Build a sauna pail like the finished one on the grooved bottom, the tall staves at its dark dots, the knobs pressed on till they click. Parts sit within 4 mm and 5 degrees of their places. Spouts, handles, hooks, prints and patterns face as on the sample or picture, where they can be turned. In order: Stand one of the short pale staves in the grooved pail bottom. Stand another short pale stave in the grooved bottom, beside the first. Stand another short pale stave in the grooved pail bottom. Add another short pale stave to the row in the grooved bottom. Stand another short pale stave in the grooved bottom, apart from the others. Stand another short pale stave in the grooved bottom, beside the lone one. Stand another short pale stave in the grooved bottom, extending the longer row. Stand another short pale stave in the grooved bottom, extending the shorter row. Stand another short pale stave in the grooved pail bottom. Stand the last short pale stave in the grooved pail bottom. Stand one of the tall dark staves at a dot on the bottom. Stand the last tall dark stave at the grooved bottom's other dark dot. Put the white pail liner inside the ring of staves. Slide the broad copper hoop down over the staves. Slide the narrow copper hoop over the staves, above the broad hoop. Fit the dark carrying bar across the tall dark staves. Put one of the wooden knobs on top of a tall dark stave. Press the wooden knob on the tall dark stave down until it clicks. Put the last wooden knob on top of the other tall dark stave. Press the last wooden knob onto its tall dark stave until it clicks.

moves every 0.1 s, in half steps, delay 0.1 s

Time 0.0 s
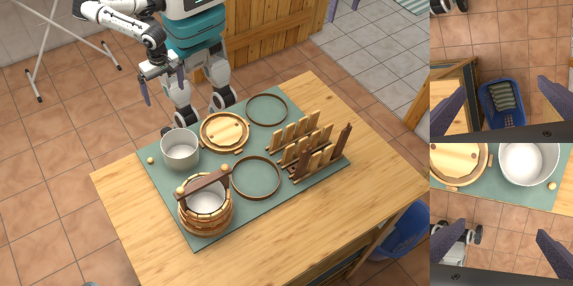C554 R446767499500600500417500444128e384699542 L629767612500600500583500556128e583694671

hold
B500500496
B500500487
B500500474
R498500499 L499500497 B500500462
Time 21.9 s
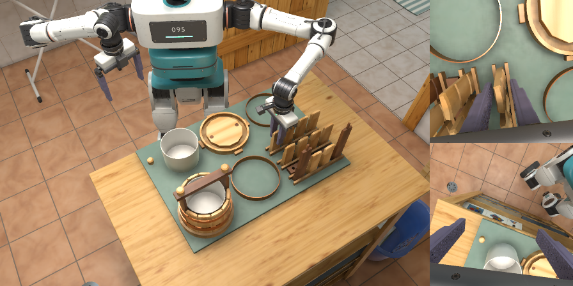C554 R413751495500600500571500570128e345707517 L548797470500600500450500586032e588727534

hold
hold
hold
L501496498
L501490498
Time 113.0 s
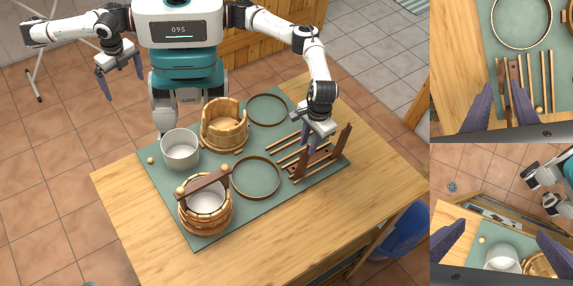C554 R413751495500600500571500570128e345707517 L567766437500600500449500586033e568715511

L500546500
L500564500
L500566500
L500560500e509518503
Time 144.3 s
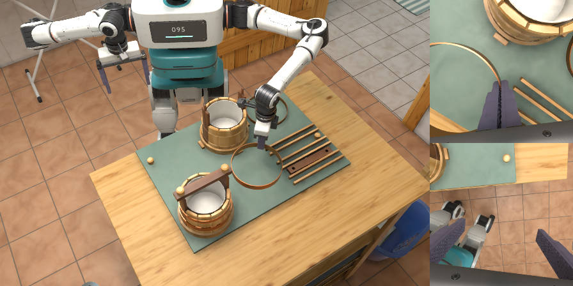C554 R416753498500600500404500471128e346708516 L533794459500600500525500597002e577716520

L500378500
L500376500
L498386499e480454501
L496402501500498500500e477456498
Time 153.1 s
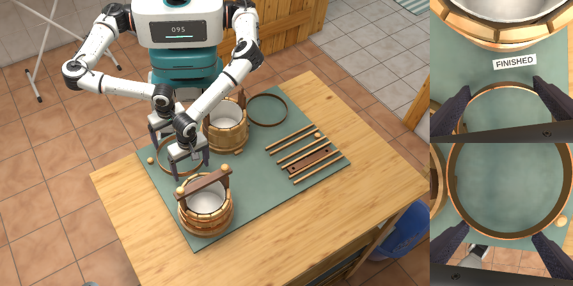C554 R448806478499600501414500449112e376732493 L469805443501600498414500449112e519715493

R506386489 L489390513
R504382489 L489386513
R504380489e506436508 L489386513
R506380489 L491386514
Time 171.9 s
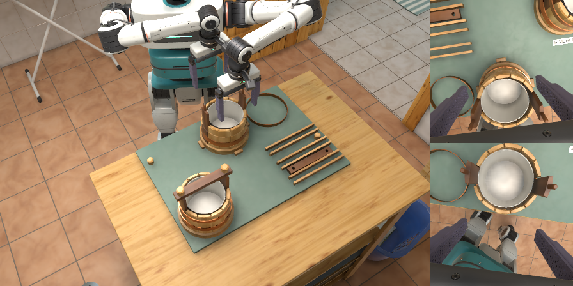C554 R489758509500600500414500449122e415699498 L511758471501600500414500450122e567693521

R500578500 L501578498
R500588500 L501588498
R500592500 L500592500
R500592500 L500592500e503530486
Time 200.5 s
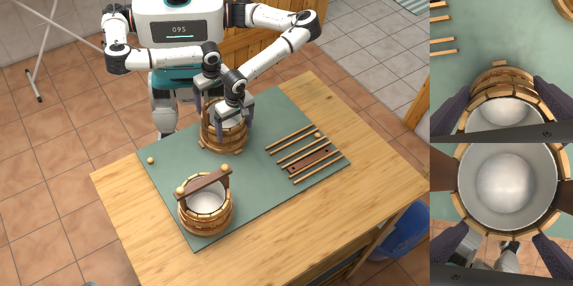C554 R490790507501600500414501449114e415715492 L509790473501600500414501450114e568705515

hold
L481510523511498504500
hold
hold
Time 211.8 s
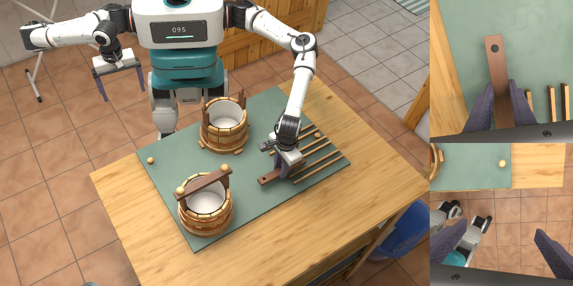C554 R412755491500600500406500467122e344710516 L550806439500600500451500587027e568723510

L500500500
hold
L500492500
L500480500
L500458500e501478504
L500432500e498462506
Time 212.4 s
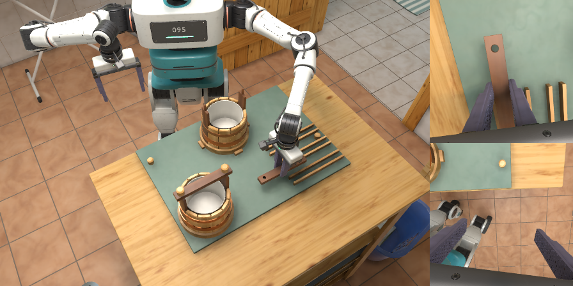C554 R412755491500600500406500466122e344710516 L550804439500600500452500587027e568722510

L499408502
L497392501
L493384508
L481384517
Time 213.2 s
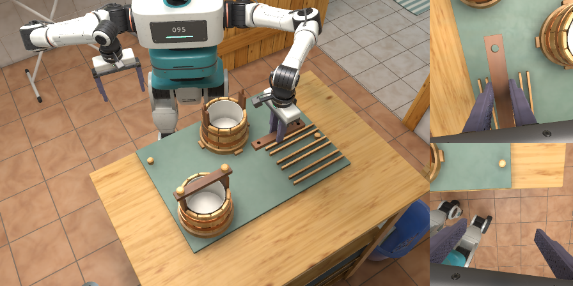C554 R412755491500600500406500467122e344710516 L540759448501600499452501587027e568703516

L418474581e510472527
L415490584e506480519
L412498585e502484513
L412502585503498503500e495482509
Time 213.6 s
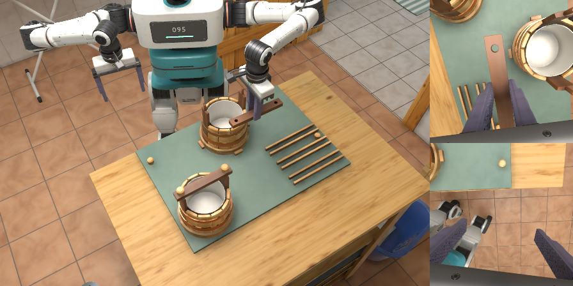C554 R412755491500600500406500466122e344710516 L522753466501600499452501587027e570697522

L413502582
L418502579
L431502567
L448504549
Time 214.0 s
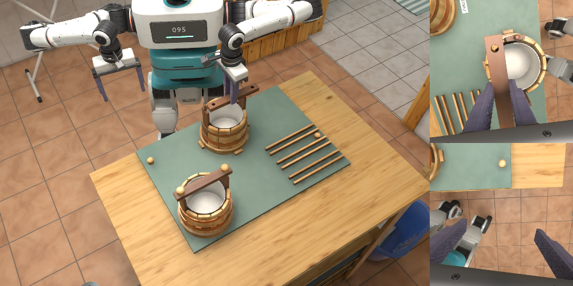C554 R412755491500600500406500467122e344710516 L506753482501600500451501587027e568692524

L466510528
L485520512
L495524502
L500522500
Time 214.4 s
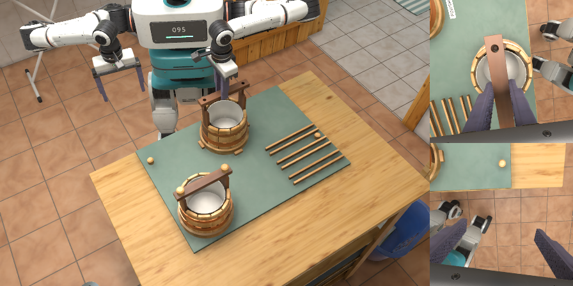C554 R412755491500600500406500467122e344710516 L498756489500600500451500587027e566691522

L500522500
L500526500
L500528500e501502498
L500526500
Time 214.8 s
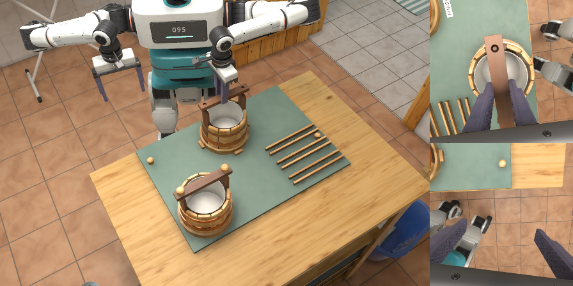C554 R412755491500600500406500466122e344710516 L498762489500600500451499587027e566693521

L500518500
hold
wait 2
L500500500500500500515
hold
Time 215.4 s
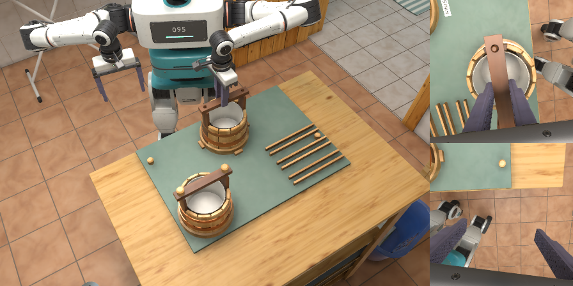C554 R412755491500600500406500466122e344710516 L498765489500600500451499587027e566693521

hold
hold
hold
hold
L500492500
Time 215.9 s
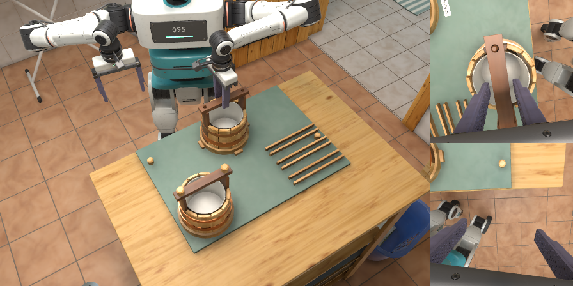C554 R412755491500600500406500467122e344710516 L498765489500600500451499587042e566693521

L500480500
L503464499
L506450500500496500500
L522454499500488500496
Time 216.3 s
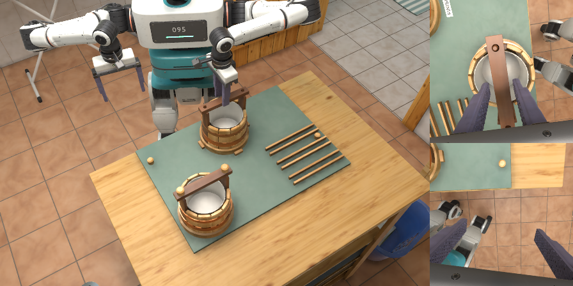C554 R412755491500600500406500467122e344710516 L498762489500600500451499587042e566692522

L543472498500480500500
L567488496500468500500
L591498494501456498500e551518548
L608502494501448498500e556524558
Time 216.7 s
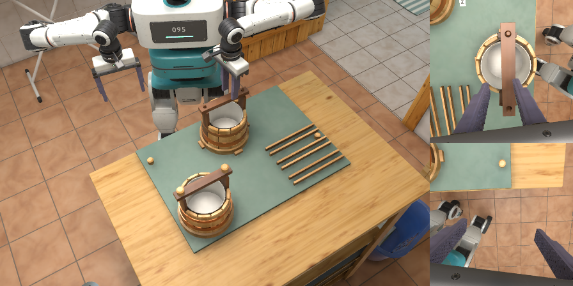C554 R412755491500600500406500466122e344710516 L507754489499600500438499578038e572692528

L617500495500442500500e557532561
L622500493501440498500
R500500500 L624500493501440498500
L624500493499440497500
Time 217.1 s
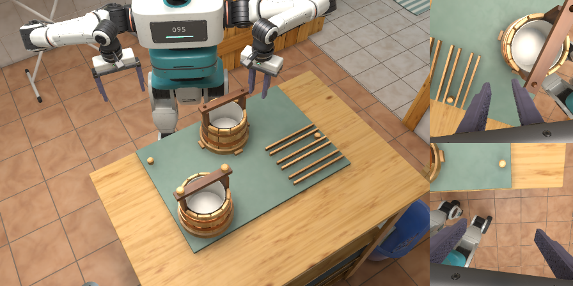C554 R412755491500600500406500466122e344710516 L533754487499600500410499545038e584700541

L624500493499440497500
L624506493501440498500e521528537
L622514493501442498500
L615530493499444496500
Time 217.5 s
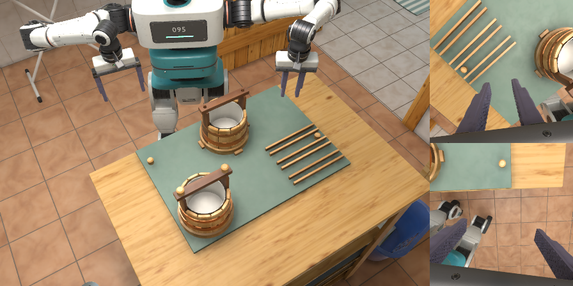C554 R412755491500600500406500466122e344710516 L557754486499600500400499505038e592709551

L606554494501448496500
L589578494501456498500
L570598493499466497500
L551612495499478497500
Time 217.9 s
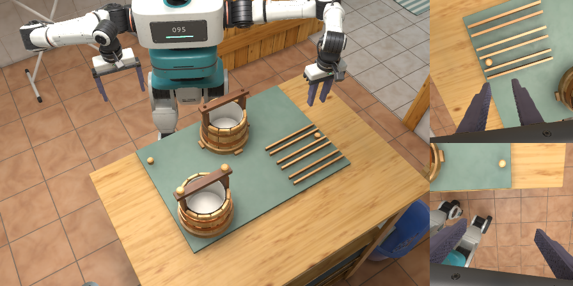C554 R412755491500600500406500467122e344710516 L583766485499600500408499461038e595717557

L531618496499486497500
L517614500499492497500
L507600498
L503576499e503520497
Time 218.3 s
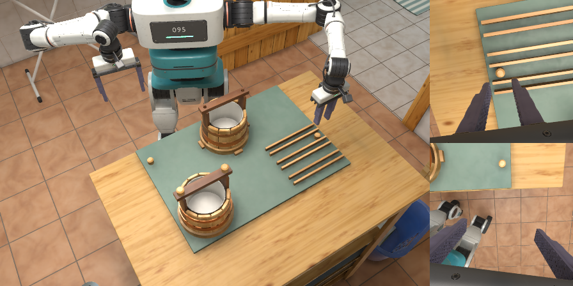C554 R412755491500600500406500467122e344710516 L591788485500600500413500450038e596725559

L500550500
L500528500
hold
hold
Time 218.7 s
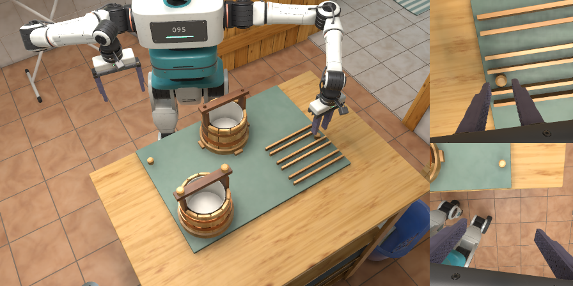C554 R412755491500600500406500467122e344710516 L591803485500600500414500450038e596728559

hold
hold
L500510500
L501524503
L501534503
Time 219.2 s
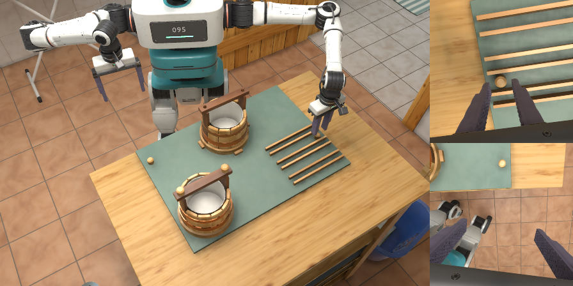C554 R412755491500600500406500466122e344710516 L591805484500600500414500450038e596728559

L502538501500498500500
L501534498
L500526500
L500514500
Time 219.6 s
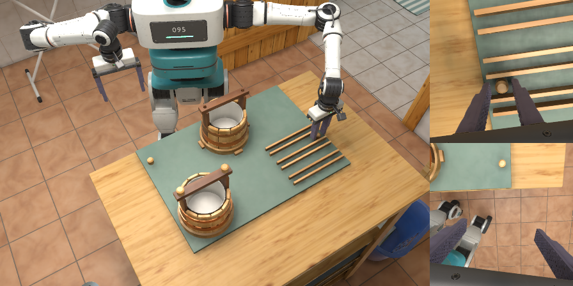C554 R412755491500600500406500466122e344710516 L592812485500600500414500449038e596728558

L500504500
hold
L500500500500500500462
hold
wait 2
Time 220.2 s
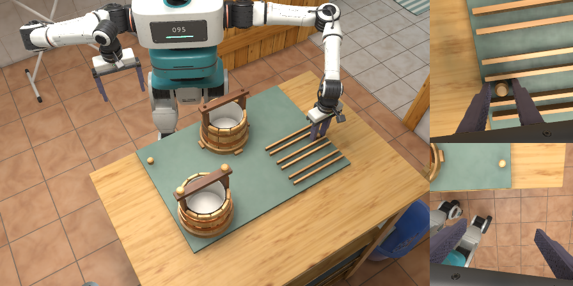C554 R412755491500600500406500466122e344710516 L592814485500600500414500449038e596729558

hold
hold
L499498502
L500492500
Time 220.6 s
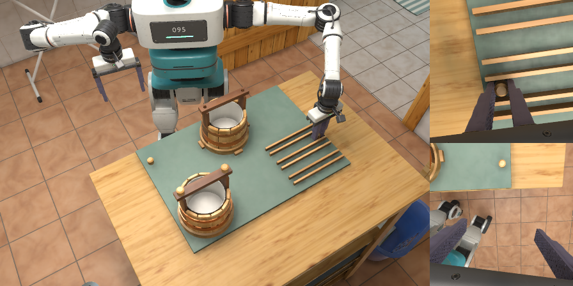C554 R412755491500600500406500467122e344710516 L592814485500600500414500449022e596729558

L500484500
L500472500
L500462500
L500468500
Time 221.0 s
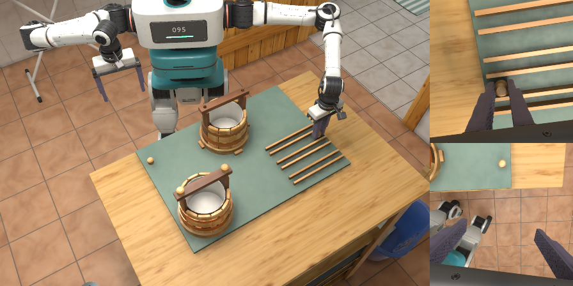C554 R412755491500600500406500467122e344710516 L592809485500600500414500449022e596728559

L500480500
L500490500
hold
hold
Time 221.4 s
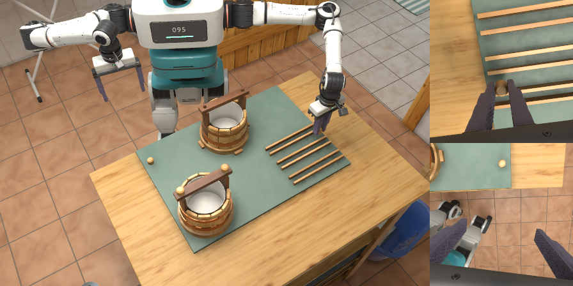C554 R412755491500600500406500467122e344710516 L592805485500600500414500449022e597728559

L500488500
L500472500
L498448499
L498426499
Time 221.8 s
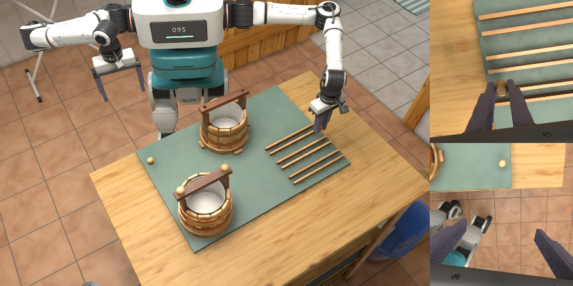C554 R412755491500600500406500467122e344710516 L592801485500600500414500449022e597728560

L498404499
L495392502
L481388506
L463392508e494466487
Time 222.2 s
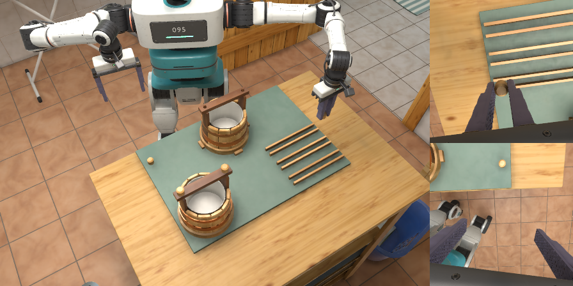C554 R412755491500600500406500467122e344710516 L591779485500600499414500449022e596726560

L442406513e494466487
L423420519
L406446524
L394466524
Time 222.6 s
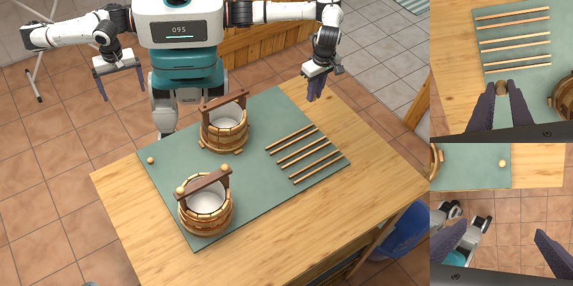C554 R412755491500600500406500467122e344710516 L576759488501600499414500449022e595719557

L389484526
L386494527
L384500526e486468474
L382502526
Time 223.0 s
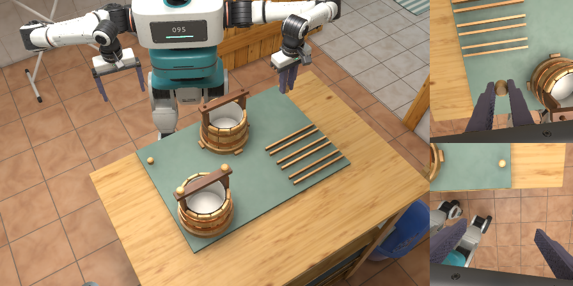C554 R412755491500600500406500467122e344710516 L552755494501600499414501449022e593714552

L382502526
L386504527
L398502525e466458458
L414502520e466460464
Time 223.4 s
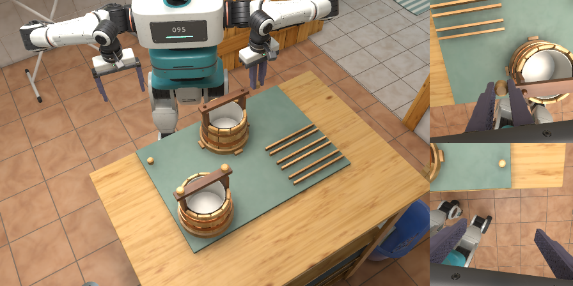C554 R412755491500600500406500467122e344710516 L527756500502600500414501449022e588705543

L440502513
L464502506
L482502504
hold
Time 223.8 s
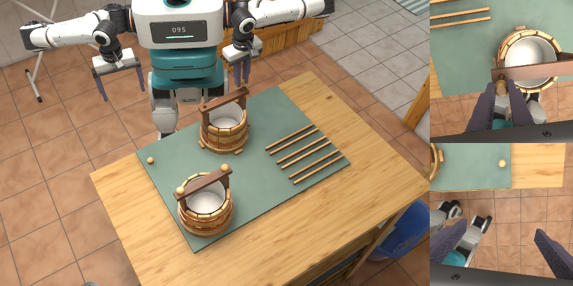C554 R412755491500600500406500466122e344710516 L515756503501600500414501449022e582699537

hold
hold
hold
L505500491
L509500486
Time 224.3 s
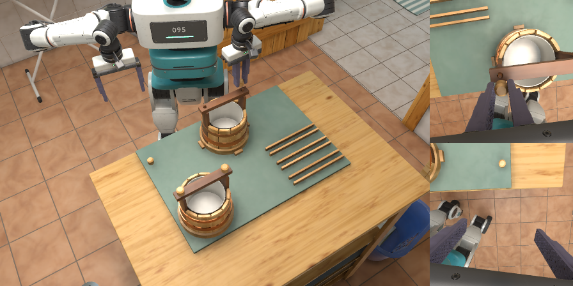C554 R412755491500600500406500466122e344710516 L515756503500600500414500449022e581698537

L510504484
L510508484
L505512491
L501516498
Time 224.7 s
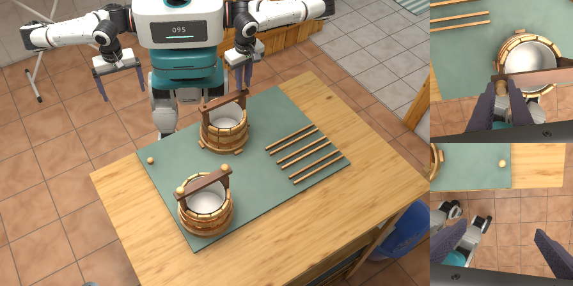C554 R412755491500600500406500467122e344710516 L517757499500600500414500449022e582700536

L500516500
L500514500500500500510
L500508500
hold
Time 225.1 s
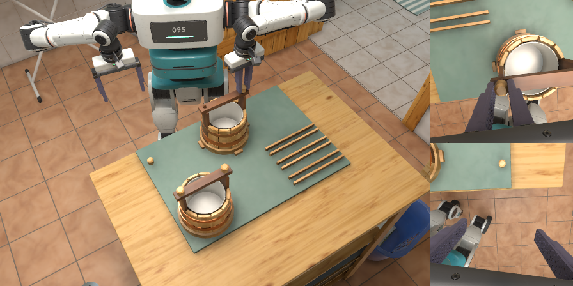C554 R412755491500600500406500467122e344710516 L517760499500600500414500449026e582701536

hold
hold
L500490500
L500480500
L500476500
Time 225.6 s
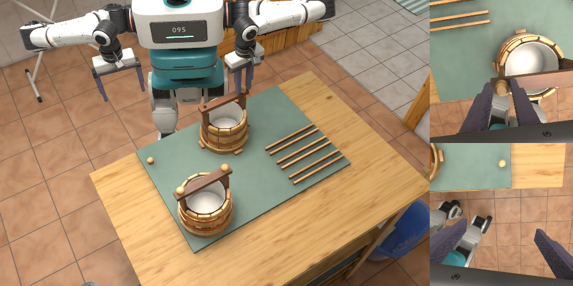C554 R412755491500600500406500467122e344710516 L517760499500600500414500449032e582701536

L500476500
L500486500
L500496500
hold
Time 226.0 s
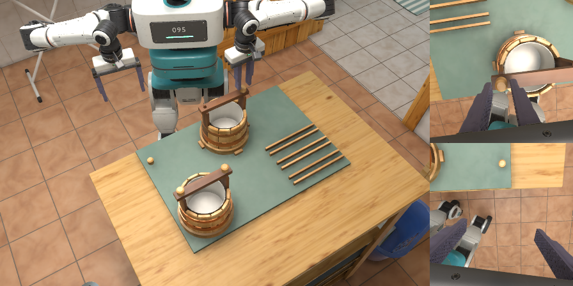C554 R412755491500600500406500467122e344710516 L517755499500600500414500449032e582700536

L500500500500500500468
hold
hold
hold
hold
